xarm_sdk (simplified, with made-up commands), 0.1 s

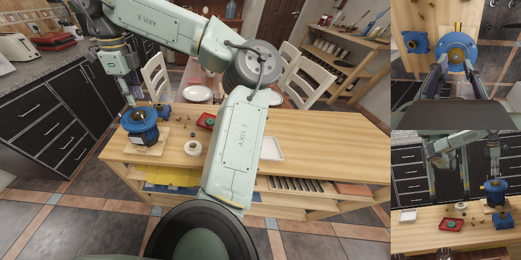R 603 251 241, 0 0 -100, -100 -4 0, 34. Base. Head 5 47. Camera 235 7 489, 68 6 -73, 9 -100 0
arm.set_servo_cartesian([603.1, 251.0, 241.2, 180.0, 0.1, -87.8])
arm.set_gripper_position(242)
base.move(0.0, 0.0, 0.0)
head.move(5.0, 46.8)

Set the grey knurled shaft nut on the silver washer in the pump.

arm.set_servo_cartesian([617.2, 198.4, 237.9, 179.9, 0.0, -73.9])
